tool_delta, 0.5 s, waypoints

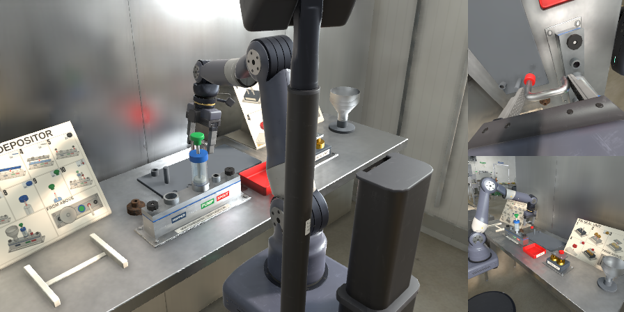R -117 575 1227, -15 98 -13, 67 0 -74, 87. Base. Camera 1647, -1 45 89, 100 2 0

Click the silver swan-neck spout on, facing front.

R492607482499500500490 B500500500
